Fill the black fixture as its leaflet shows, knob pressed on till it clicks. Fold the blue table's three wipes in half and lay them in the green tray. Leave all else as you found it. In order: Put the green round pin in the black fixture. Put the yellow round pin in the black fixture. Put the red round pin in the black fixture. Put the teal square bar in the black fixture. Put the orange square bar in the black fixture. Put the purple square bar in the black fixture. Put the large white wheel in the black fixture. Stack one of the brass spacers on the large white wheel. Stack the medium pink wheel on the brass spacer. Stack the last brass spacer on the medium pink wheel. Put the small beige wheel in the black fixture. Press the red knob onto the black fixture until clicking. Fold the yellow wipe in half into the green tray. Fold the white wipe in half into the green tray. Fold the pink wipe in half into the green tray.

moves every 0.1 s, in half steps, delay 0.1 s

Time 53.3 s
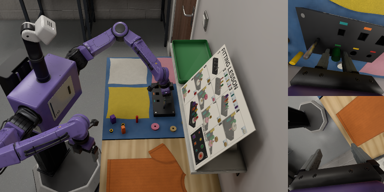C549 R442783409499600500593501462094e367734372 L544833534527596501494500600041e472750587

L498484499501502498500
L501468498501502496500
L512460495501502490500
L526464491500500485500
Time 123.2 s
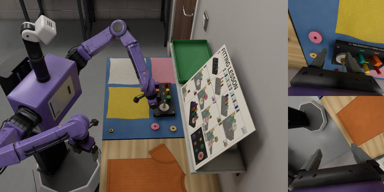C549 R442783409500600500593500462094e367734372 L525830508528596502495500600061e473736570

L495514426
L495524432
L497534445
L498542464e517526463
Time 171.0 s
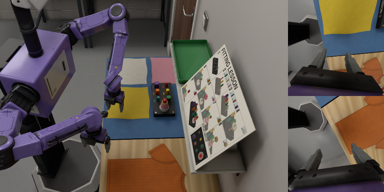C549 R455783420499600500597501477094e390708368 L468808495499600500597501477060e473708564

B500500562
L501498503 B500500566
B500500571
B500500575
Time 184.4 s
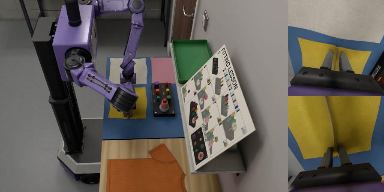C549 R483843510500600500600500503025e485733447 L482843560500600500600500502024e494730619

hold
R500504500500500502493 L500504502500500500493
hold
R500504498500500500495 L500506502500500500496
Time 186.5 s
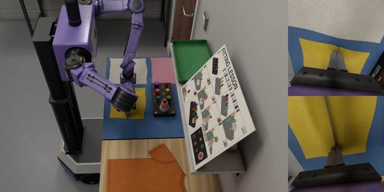C549 R483843510500600500600500503003e485733447 L482843560500600500600500502002e494730619

R500502500 L502500500
R500496500 L502494500
R500484498 L502482502
R500470498 L500470502
R500456500 L500456502
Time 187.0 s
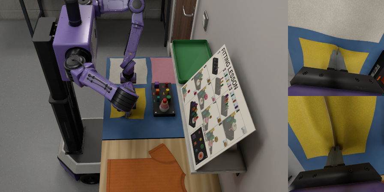C549 R483842510500600500600500503003e484732446 L482842560500600500600500502002e494729619

R500448500 L500448500e495464518
R502442500 L500442500
R502440500 L500440500
R504438500 L502440500
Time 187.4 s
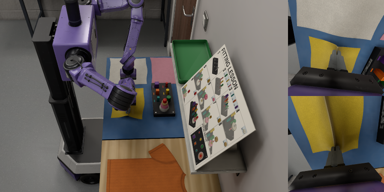C549 R483833510500600500600500503003e482726443 L482833560500600500600500502002e493722622

R504440498 L502440500
R508440499 L506440500500498500500e487464521
R512442499 L510442501
R518444499 L516444501
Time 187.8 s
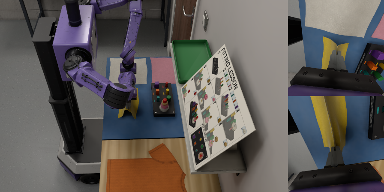C549 R484821510500600500600500503003e477720440 L483821560500600500600500502002e491714625

R522444499 L522444499500498500500
R526446498500498500500 L526444500
R528446498 L528446498e487476517
R528448498500498502500 L526448498500498500500e489480517
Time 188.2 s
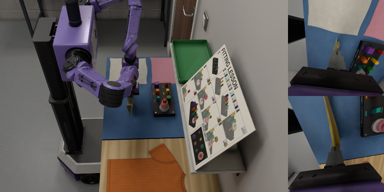C549 R488811510500600500600500503003e473715438 L486811559500600499600500504002e488707628

R528450498 L526450500e489482515
R526456498 L524456500e489482511
R520464497 L520464499500498500500e490484507
R514474499 L514474501e494490506
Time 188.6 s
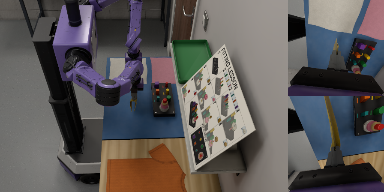C549 R493801509499600501600501504003e470711436 L491801559500600499600500504002e486704632

R508484499 L508482501e496494504
R506492500500498500500 Le498498500
R502498500
hold
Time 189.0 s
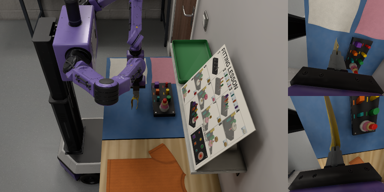C549 R495798509499600501600501504003e469710436 L493798559500600499600500505002e485702633

hold
hold
hold
hold
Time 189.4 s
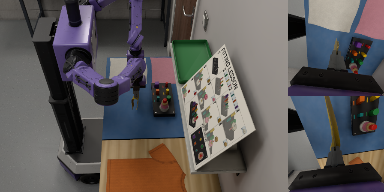C549 R495798509499600501600501505003e468710436 L493798559500600499600500505002e485702633

hold
hold
hold
hold
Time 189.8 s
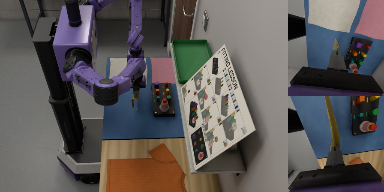C549 R495798509499600501600501505003e468710436 L493798559500600499600500505002e485702633

hold
hold
hold
hold
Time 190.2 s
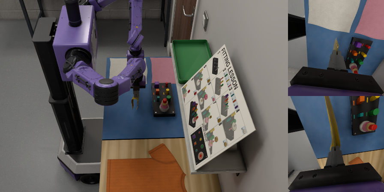C549 R495798509499600501600501505003e468710436 L493798559500600499600500505002e485702633

hold
R502494498498500498500 L502494500
R506486498 L506486498502498498500
R512472497500500496500 L510472497502498496500
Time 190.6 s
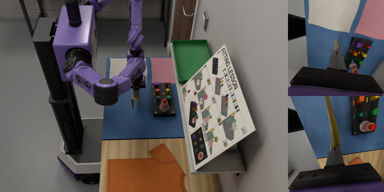C549 R495797509500600500600500505003e468710436 L493797559500600499600500505002e485702633

R516458495500500496500 L516458497500500494500
R522440493500500494500 L522440495500500494500e486476507
R527428492499500492500 L526428494501500492500e482472507
R533422492499500490500 L531422492503500492500e480468503
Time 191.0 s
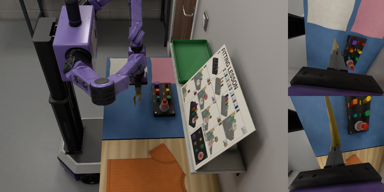C549 R498790508502600501600498505003e465708435 L496790558503600500600497506002e483698633

R533420492499500490500 L533420492501500490500e478466501
R533418492501500490500 L533416492501500490500e478466499
R533416492501500492500 L533416492501500490500e478468499
R533416492501500492500 L533418492503500490500e478470495
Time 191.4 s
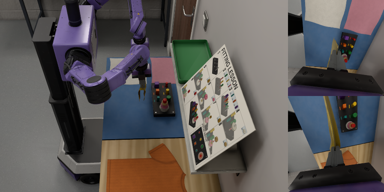C549 R505774506509600501599490505003e461704434 L503774556510600500599490506002e479692634

R535416492499500490500 L533418492503500490500e480472493
R535418492499500490500 L533416492503500490500e481472491
R535418492499500490500 L533416492501500490500e481474491
R533418492501500490500 L533418492501500490500e481476489
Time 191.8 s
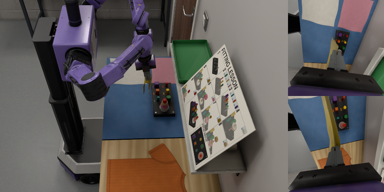C549 R511758505515599501599485505003e457700434 L509758555516599501599484505002e475687633

R533418492501500490500 L535418492501500490500e483478487
R535418492501500486500 L535418492501500488500e483478485
R539418492499500482500 L537418492501500484500e481476485
R539420492499502480500 L536418494501500478500e479476485
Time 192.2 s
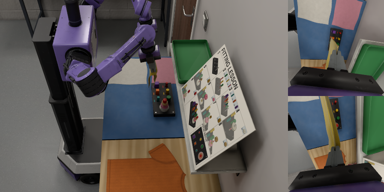C549 R517743503522597501597478505003e455696435 L515743553522598501597478505002e472683630

R538420494501502478500 L538418494502500476500e481478485
R538420494502500476500e500496502 L538420494502500476500e481480485
R540420495502500474500e504500502 L540420495502500476500e483482483
R544426495502500474500e504498504 L542424495502500474500e485484483
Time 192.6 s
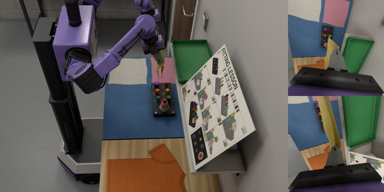C549 R523730502534594501594466504003e453693437 L521730552534594502594466505002e468679628

R548430495502500476500 L548432497502498474500e491490483
R554442500501500478500 L554444500501500478500
R562456500501500480500 L562456502501500480500
R572474503501500482500 L572472503501500482500
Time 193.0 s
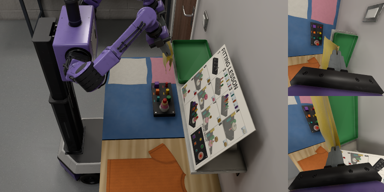C549 R533716501549587502587451504003e454692438 L531716551549587503587451505002e466677624

R582486503501500484500 L582486503501500484500
R588496504501500484500 L588496504501500484500e531524482
R590500504501500484500 L590500506501500484500e533528482
R590504506501500484500 L590504508501500484500e533528482
